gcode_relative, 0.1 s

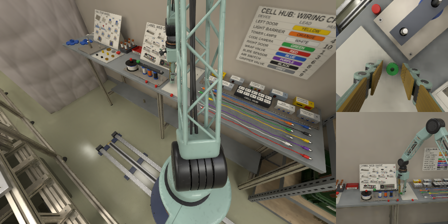R 474 -519 34, 0 0 -100, 65 -76 0, 45. Base. Camera 25 148 612, 37 -51 -77, -81 -59 0

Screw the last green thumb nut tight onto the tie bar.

G91 G1 X0.4 Y-0.6 Z-0.2 A0.0 B0.0 C0.0 S17.1
